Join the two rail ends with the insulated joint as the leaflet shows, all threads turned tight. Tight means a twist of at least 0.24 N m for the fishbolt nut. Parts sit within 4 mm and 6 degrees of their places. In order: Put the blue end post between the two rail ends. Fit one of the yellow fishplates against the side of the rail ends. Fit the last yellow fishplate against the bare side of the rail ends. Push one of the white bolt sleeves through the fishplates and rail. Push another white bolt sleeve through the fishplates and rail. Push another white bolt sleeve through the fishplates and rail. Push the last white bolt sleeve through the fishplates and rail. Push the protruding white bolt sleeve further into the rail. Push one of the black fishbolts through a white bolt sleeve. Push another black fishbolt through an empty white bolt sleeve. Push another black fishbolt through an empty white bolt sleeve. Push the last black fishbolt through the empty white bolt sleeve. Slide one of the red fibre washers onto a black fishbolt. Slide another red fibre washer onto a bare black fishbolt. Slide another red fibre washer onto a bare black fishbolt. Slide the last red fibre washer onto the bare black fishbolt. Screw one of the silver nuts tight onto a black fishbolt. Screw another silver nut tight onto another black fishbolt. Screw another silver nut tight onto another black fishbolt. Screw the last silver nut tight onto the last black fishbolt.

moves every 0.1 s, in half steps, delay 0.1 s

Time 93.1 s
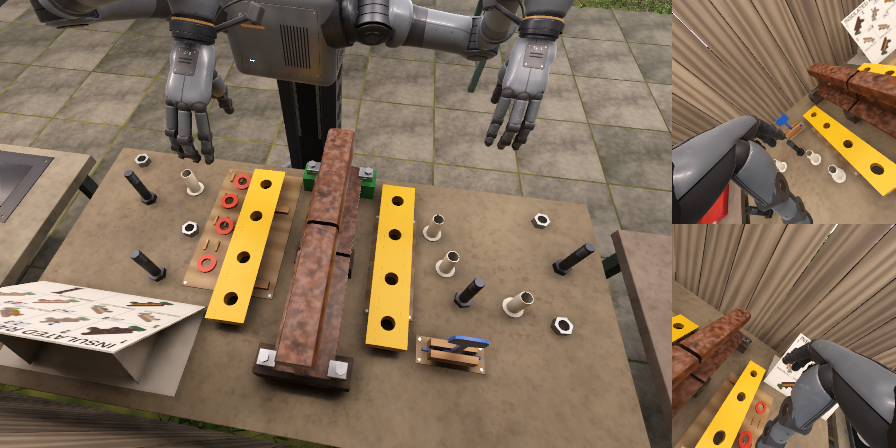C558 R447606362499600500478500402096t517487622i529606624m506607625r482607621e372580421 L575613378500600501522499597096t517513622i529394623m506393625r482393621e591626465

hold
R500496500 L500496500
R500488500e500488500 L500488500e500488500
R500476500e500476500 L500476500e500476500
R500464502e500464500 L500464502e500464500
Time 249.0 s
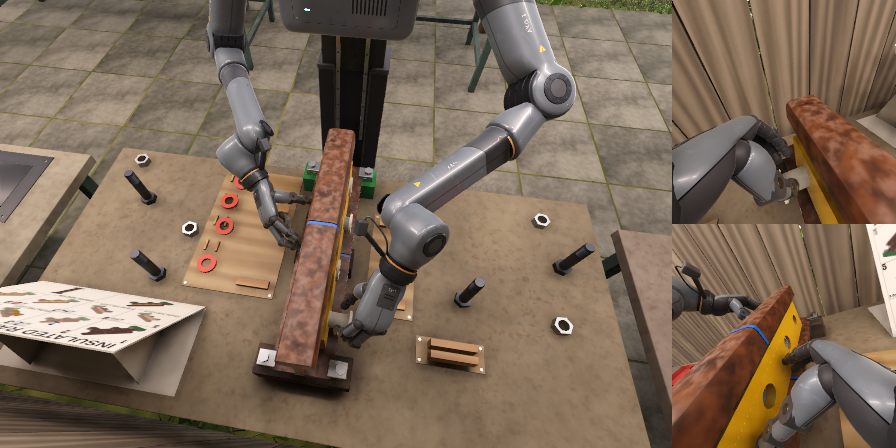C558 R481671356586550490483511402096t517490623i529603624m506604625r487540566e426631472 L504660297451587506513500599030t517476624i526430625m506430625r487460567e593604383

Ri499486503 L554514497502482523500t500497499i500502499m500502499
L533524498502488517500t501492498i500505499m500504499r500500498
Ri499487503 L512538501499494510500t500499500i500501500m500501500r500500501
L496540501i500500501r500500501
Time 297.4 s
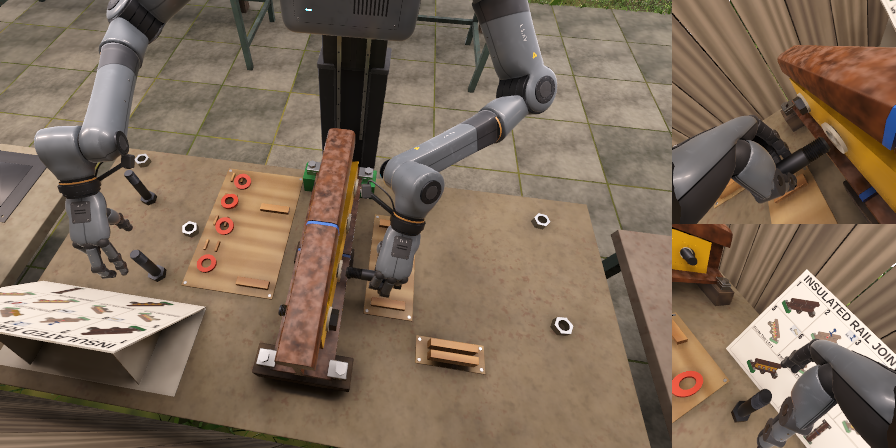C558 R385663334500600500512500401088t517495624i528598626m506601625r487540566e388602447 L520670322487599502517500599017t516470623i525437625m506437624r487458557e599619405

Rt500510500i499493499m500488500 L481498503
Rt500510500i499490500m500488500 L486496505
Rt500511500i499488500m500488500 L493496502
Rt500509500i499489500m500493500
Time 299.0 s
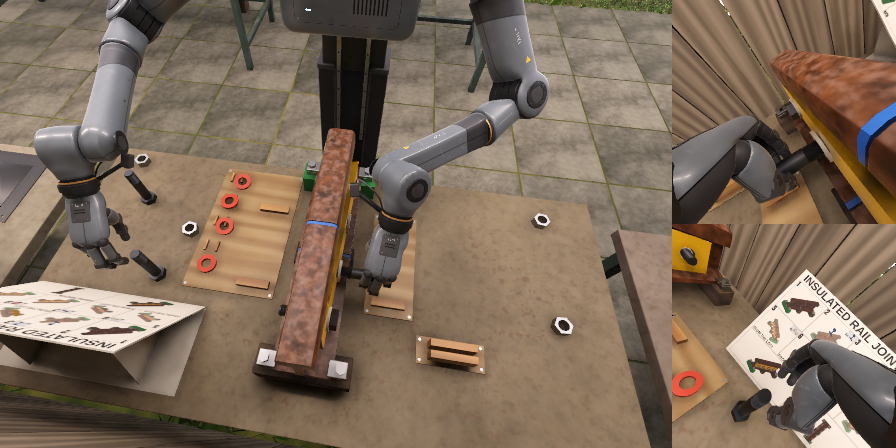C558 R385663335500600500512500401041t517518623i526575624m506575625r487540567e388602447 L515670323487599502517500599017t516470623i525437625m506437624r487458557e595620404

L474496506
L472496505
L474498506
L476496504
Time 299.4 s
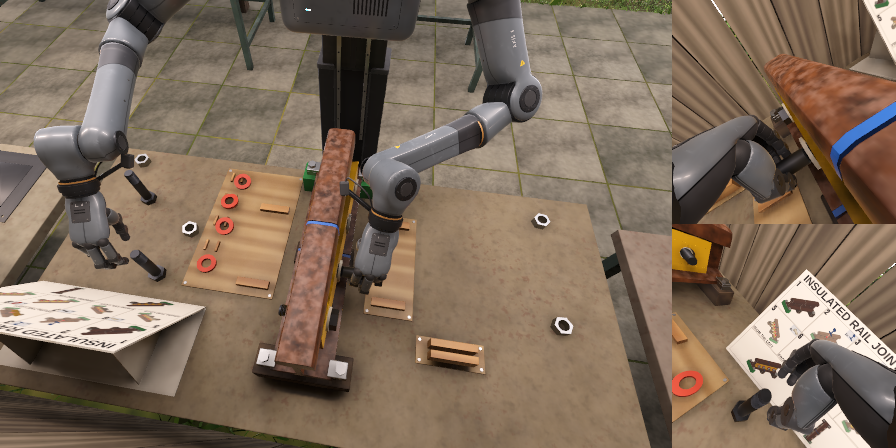C558 R385663335500600500512500401041t517518623i526576624m506575625r487540567e388602447 L509670324487599502517500599017t516470623i525437625m506437624r487458557e591622402

L483496502
L491498502
hold
Lt506469487r500499499
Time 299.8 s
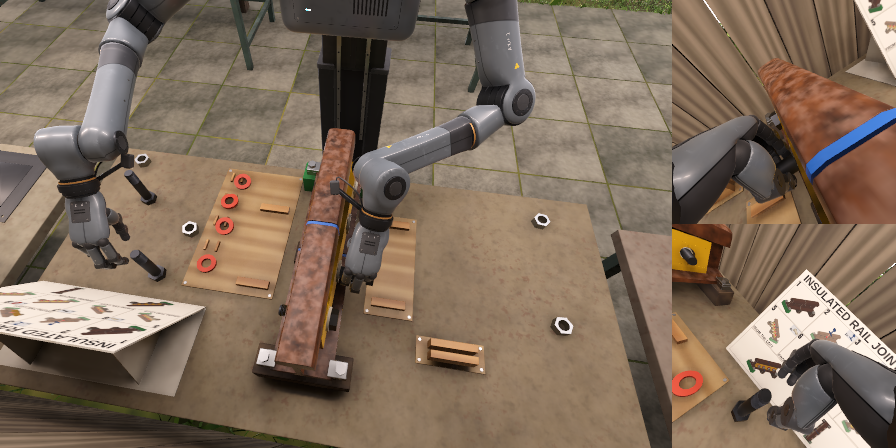C558 R385663335500600500512500401041t517518623i526576624m506575625r487540567e388602447 L506670324487599502517500599017t516470623i525437625m506437624r487458557e589623402

hold
hold
hold
L500500502t502484495i499509497m500508497
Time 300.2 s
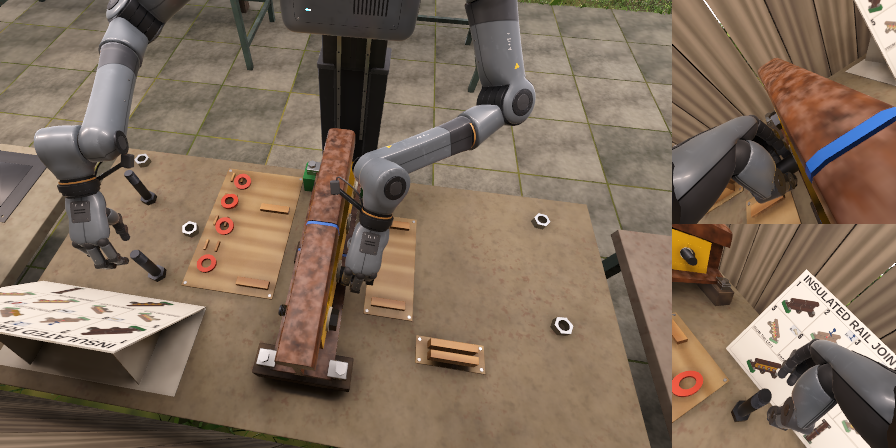C558 R385663335500600500512500401041t517518623i526576624m506575625r487540567e388602447 L506670324487599502517500599017t517470623i525437625m506437624r486457556e589623402

Lt499500500i500501500m500501500
Lt500501500i500499500m500499500
Lt500501500i500498500m500498500
Lt500501500i500498500m500498500
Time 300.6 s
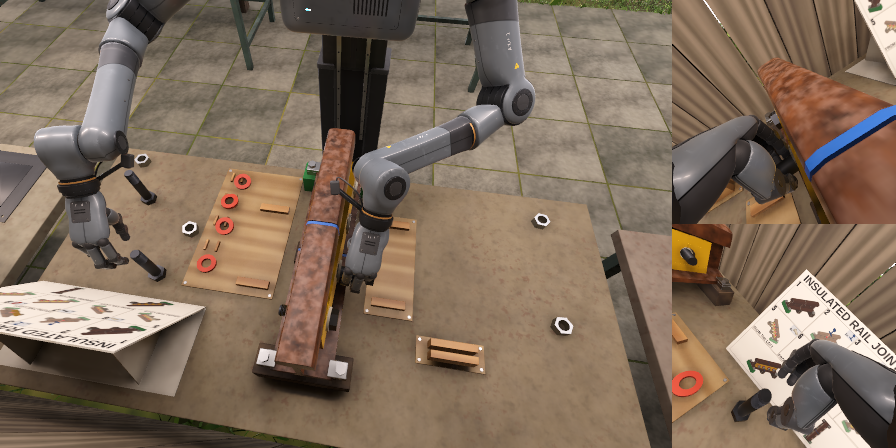C558 R385663335500600500512500401041t517518623i526576624m506575625r487540567e388602447 L506670324487599502517500599021t516473624i525435625m506436625r486457556e589623402

L500498500t500502500i500497500m500498500
Lt501507500i501492500m500492500r500502504
Lt500506500i501494500r500501505
Lt500504500m500495500r500501505
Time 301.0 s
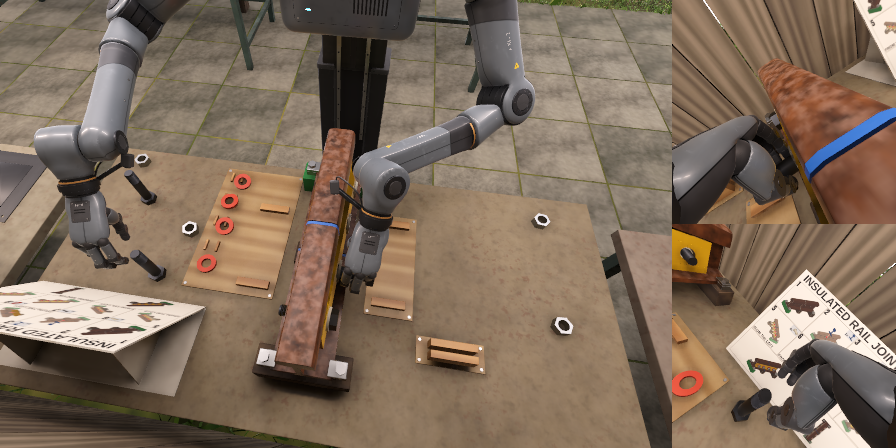C558 R385662335500600500512500401041t517518623i526576624m506575625r487540567e388602447 L506670324487599502517500599026t517475624i525432625m506433625r486457557e589623402

Lr500501506
Lr500501505
Lr500501505
L502494500
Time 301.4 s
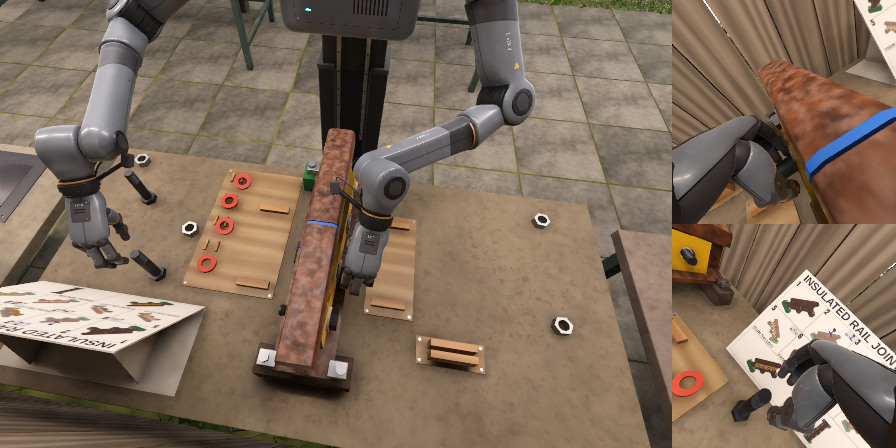C558 R385663335500600500512500401041t517518623i526576624m506575625r487540567e388602447 L506670324487599502517500599035t517479624i526428625m506427625r487459564e589623402

L502482500
L504468499500498500500e510490492
L508458500500498502500
L516462500500500506500
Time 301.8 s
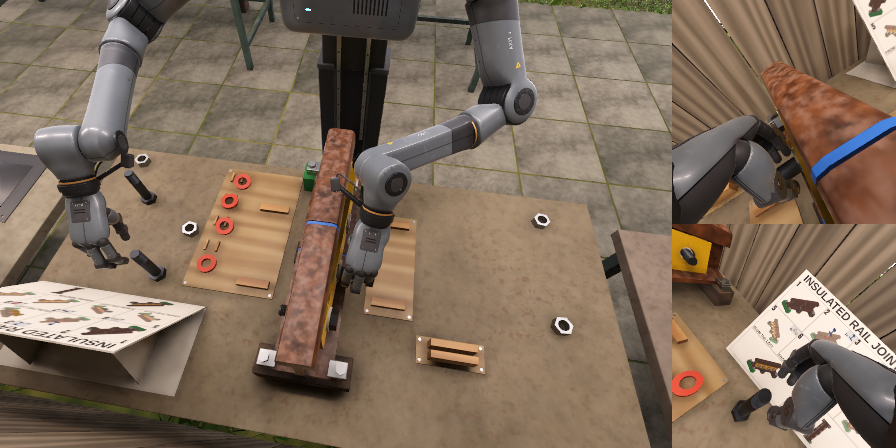C558 R385662335500600500512500401041t517518623i526576624m506575625r487540567e388602447 L507665324487599502516500599035t517479624i526428625m506427625r487460567e591621401

L528478503502500515500
L544492505506500526500
L560502507507500537500
L570504508508500543500
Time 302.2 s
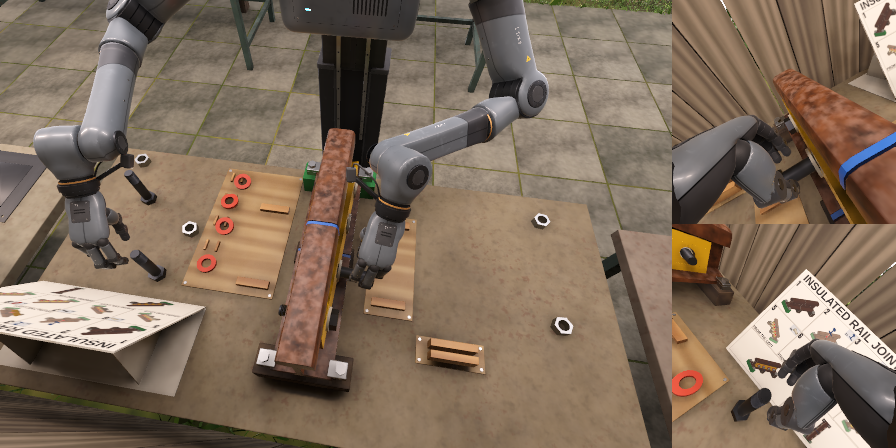C558 R385663335500600500512500401041t517518623i526576624m506575625r487540567e388602447 L513661325473596504516500599035t517479624i526428625m506427625r487460567e601619408

L575504507507500545500
L564506506504500540500e559464544
L548510504504500532500
L528522503503500521500
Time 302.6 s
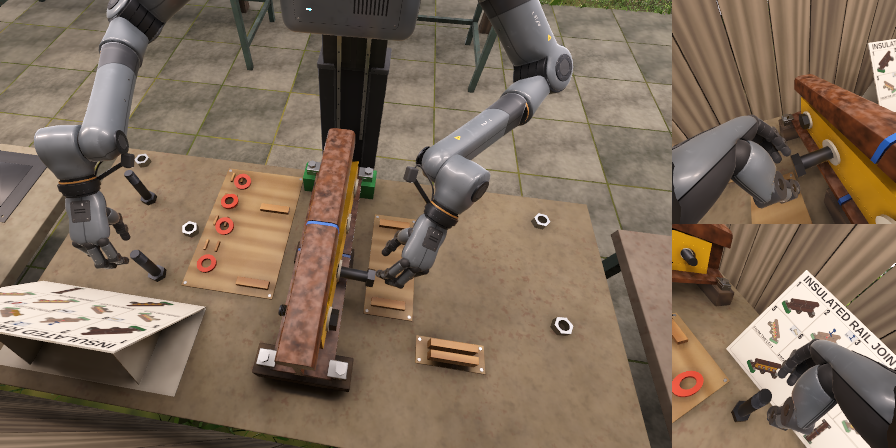C558 R385662335500600500512500401041t517518623i526576624m506575625r487540567e388602447 L527662327445583508516501599035t517479624i526428625m506427625r487460567e613612418

L508534500
L493540502501498502500
L483532504
L476522506500500500500
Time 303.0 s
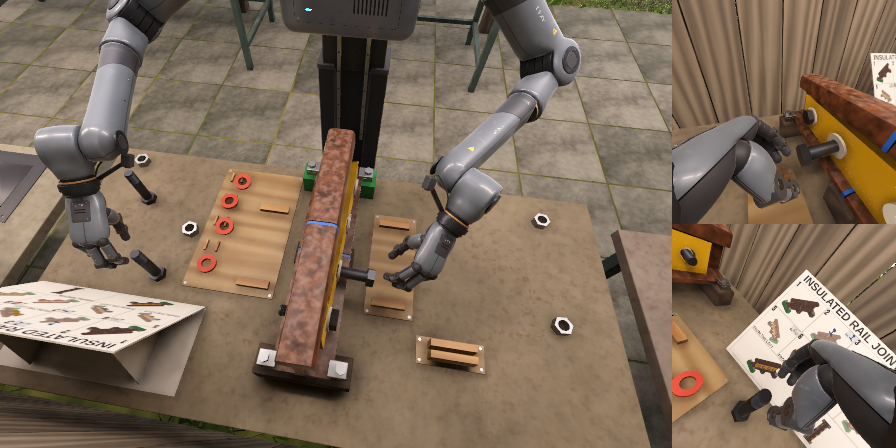C558 R385662335500600500512500401041t517518623i526576624m506575625r487540567e388602447 L528668327439579509515500599035t517479624i526428625m506427625r487460567e611615419

L467510506
L464502505
L466498506
L472500505
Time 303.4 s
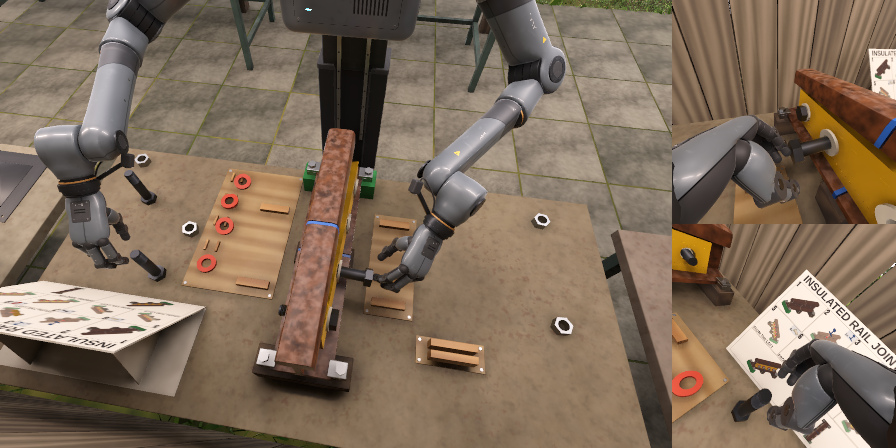C558 R385662335500600500512500401041t517518623i526576624m506575625r487540567e388602447 L522670328439579509515501599035t517479624i526428625m506427625r487460567e608618419

hold
hold
hold
L489500503
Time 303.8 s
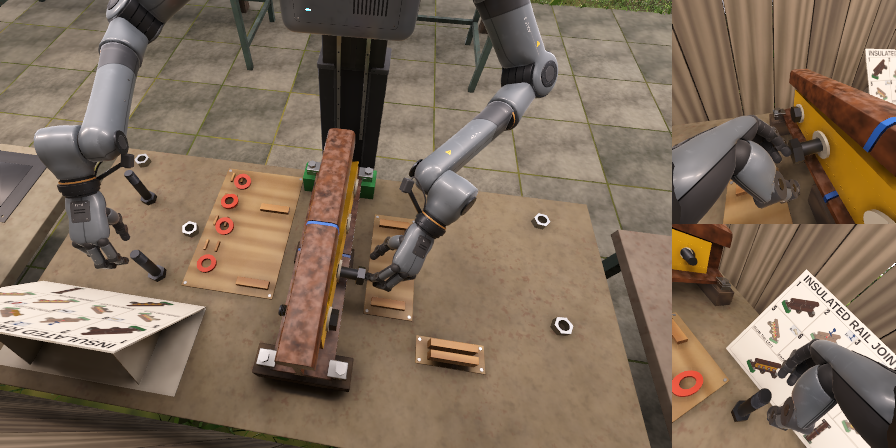C558 R385662335500600500512500401041t517518623i526576624m506575625r487540567e388602447 L519670328439579509515501599035t517479624i526428625m506427625r487460567e606620419

L478500505
L466500506i500499500
L459500506
L461500507
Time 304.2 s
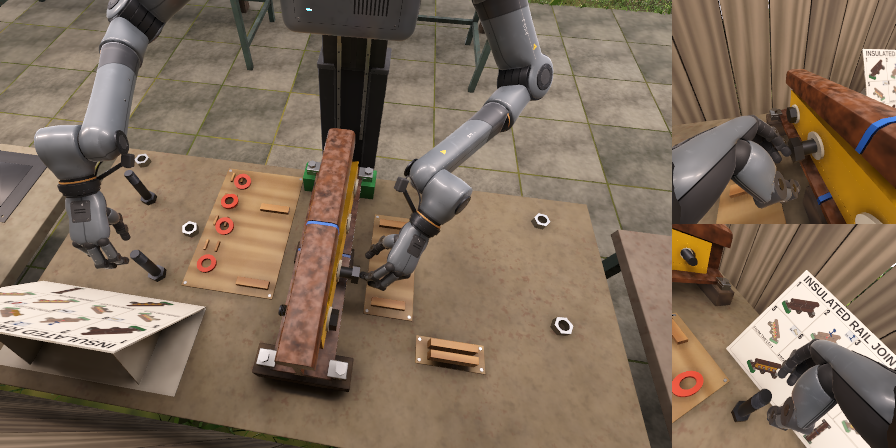C558 R385662335500600500512500401041t517518623i526576624m506575625r487540567e388602447 L515670329439579509515501599035t517479624i526428625m506427625r487460567e603622419

L470500505
L481500503
L485500502
hold
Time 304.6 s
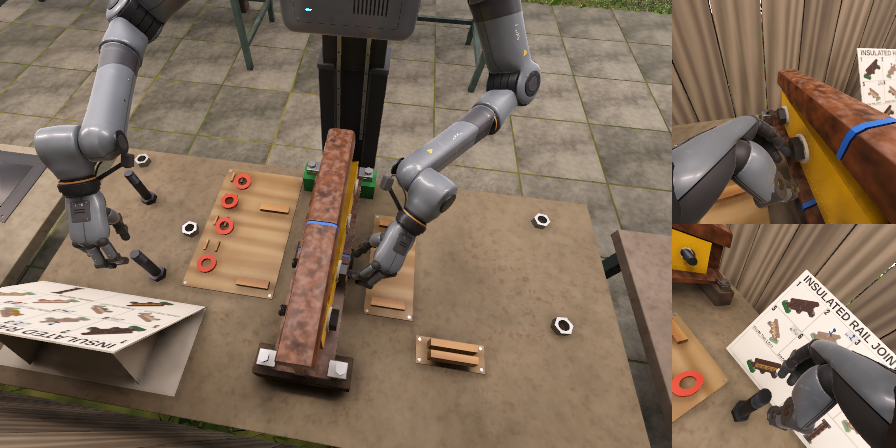C558 R385662335500600500512500401041t517518623i526576624m506575625r487540567e388602447 L510670330439579508514501599035t517479624i526428624m506427625r487460567e599625420

hold
R495502503 L487502503
hold
R498502501t500503500i500498500m500496499 L491500504i500498501
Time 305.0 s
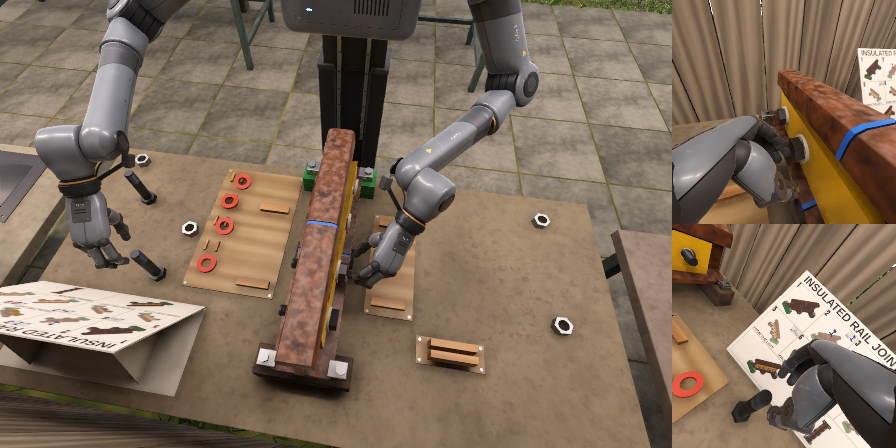C558 R385662335500600500512500401041t517518623i526576624m506575625r487540567e388602447 L509670329439579508514501599034t517479624i526429624m506427625r487460567e598625420

R500512502t500505500i500496500m500494499 L503492503i500497501
R501524504 L519486499
R505538503t500504500i500496500m500495500 L533482494
R510544501t500504500i500496500m500496500 L539484493i500501500
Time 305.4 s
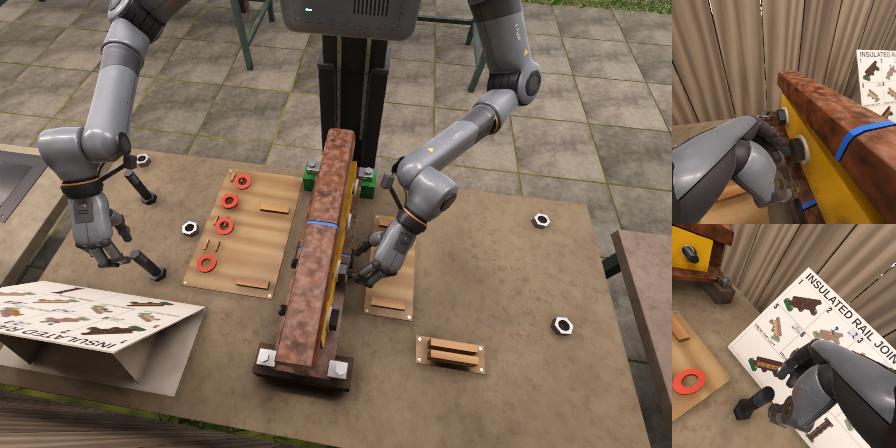C558 R385666336500600500511500401032t517522623i526572624m506570624r487540567e389604447 L511668329439579509515501599036t517479624i526427625m506427625r487460567e602623419

R512538501i500496500m500496500 L528492497
R510528501t500504500i500496500m500495500 L513496499
R504516499t500504500i500496500m500496500
Rt500504500i500496500m500496500
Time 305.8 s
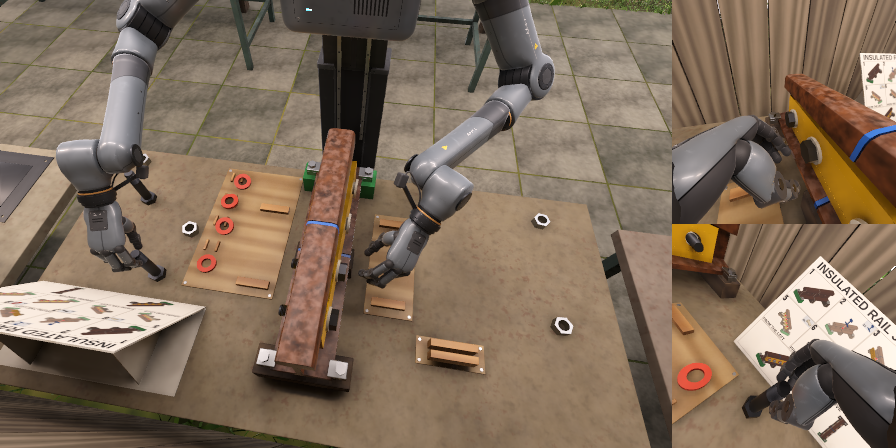C558 R387673336500600500512500401025t517526623i525568624m506566624r487540567e391606447 L516667329439579509515501599035t517479624i526427625m506427625r487460567e604621419

Rt500504500i500496500m500495500
R500500502t500504500i500501500 L498502500
Rt499500500i500501500m500501500
Rt501511497i500495499m500496498r500500498 L500500500
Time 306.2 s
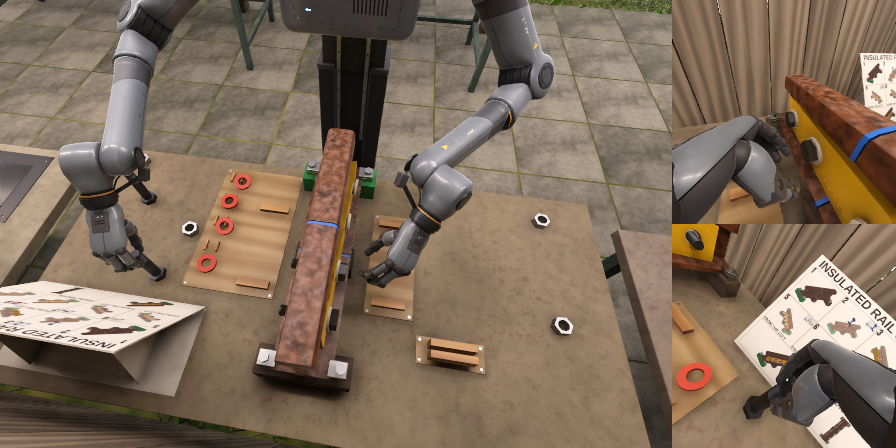C558 R388674335500600500512500401018t517529624i525565625m506561625r487540567e391607446 L516667329439579509515501599035t517479624i526428625m506427625r487460567e604621419

R500500502t502521493i499489497m500491495r500500497
Rt502518494i499490497
Rt502519493i499489496m500490495r500500497
Rt502520493m500490496r500500497
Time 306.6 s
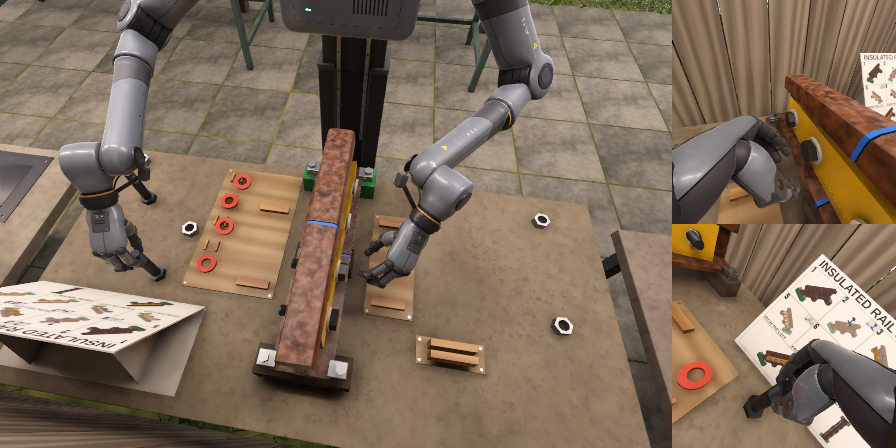C558 R387674336500600500512500401015t517532623i525565624m506561624r487540564e391607447 L516667329439579509515501599035t517479624i526428625m506427625r487460567e604621419

R500494500r500500497
R500488500i499489497m500489496r500500497
R500474500t503523491i499488496m500489495r500500497
R500460498t503526490i499486496m500487494
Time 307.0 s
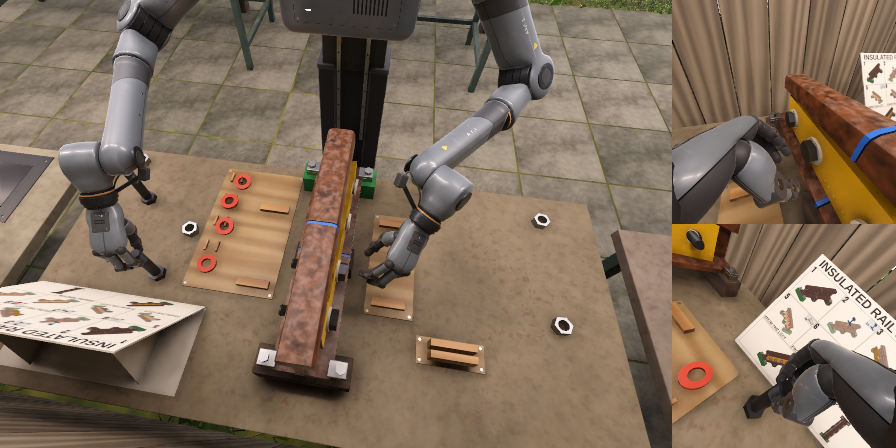C558 R387673336500600500512500401015t517532623i525564624m506561624r487540561e391606447 L516667329439579509515501599035t517479624i526428625m506427625r487460567e604621419

R502454500t504528488i499485495m500486493r500501498 L501498502
R501454502r500501498
R502470500
R500486500r500501499
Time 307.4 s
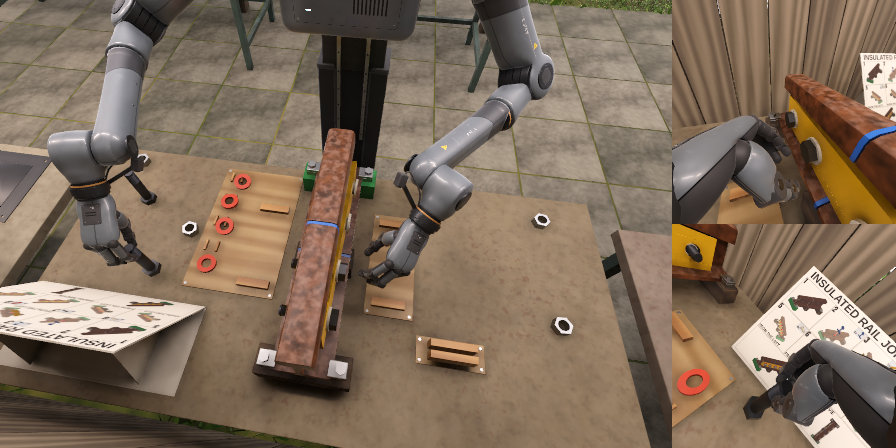C558 R387665336500600500512500401014t517532623i525564624m506561624r487541558e389604448 L516667329439579509515501599035t517479624i526428625m506427625r487460567e604621419

hold
hold
R512490501500502498500r500501499 L502494500505496503500t500505500i500495500m500495500
R527480501 L501484502511492507500t500509500i501490500m500491500
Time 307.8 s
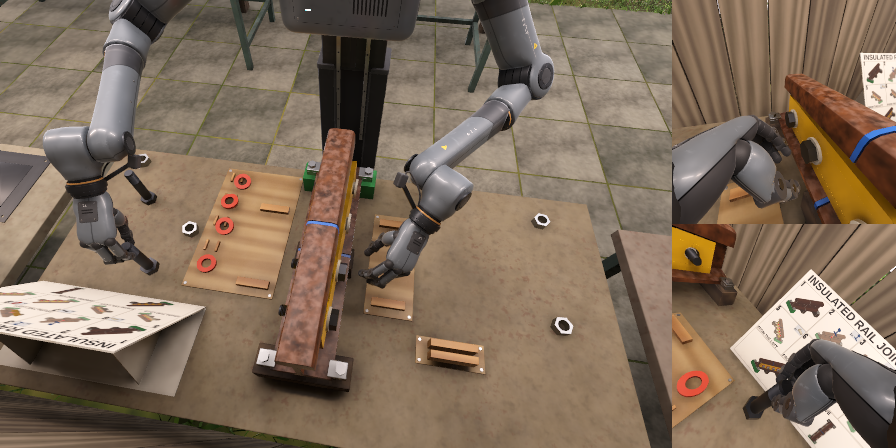C558 R387664336500600500511500401014t517532623i525564624m506561624r487542557e389603448 L516667329439579509515500599035t517479624i526428625m506427625r487460567e604621419

R548464500499502498500 L500468502517486513500t500509500
R568452501499504496500 L500456502524480519500
R582442500500506494500 L501442504529478526500
R591436500500506492500 L500434506529480532500
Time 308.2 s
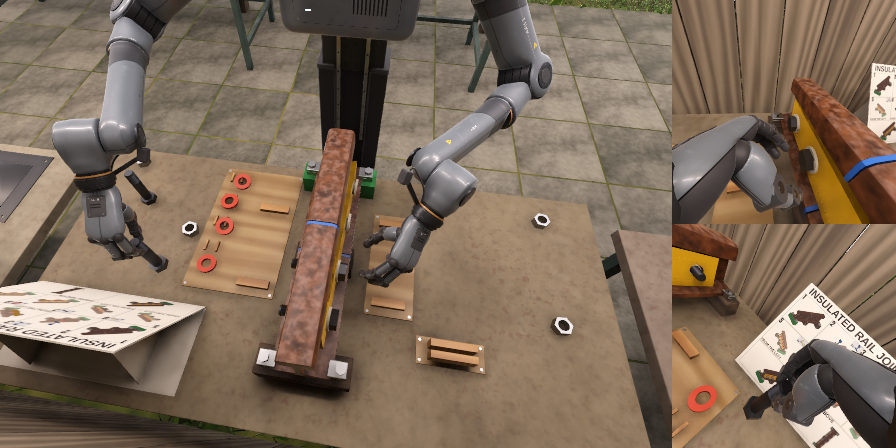C558 R396658335502600500509499400014t517532623i525564624m506561624r486543556e389603449 L515661329431572512506489599053t517488624i527418625m506419625r487460567e604621420

R593434501498506491500 L499428504519486538500
R593436501498506493500 L499428506508492543500e516492519
R593438499500506494500 L499432506494500546500
R597440500500508492500 L499440506482508545500
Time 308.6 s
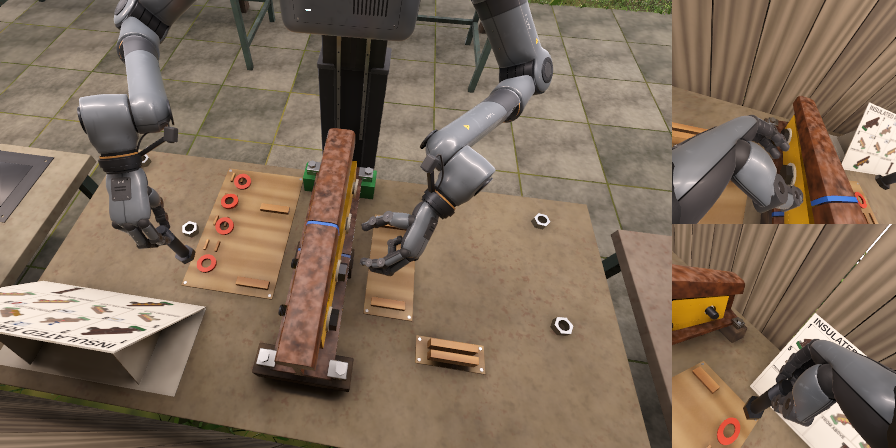C558 R416645335507600498504498400014t517532623i525564624m506561624r486543556e390605448 L514645330414549512500475597054t517488624i527418625m506418625r487460567e606621423

R597442500500508492500 L497450503475512541500
R597446500500506492500 L500462502473512534500
R598446498500506492500 L500472500478508523500
R599448500498506491500 L500482502486506515500
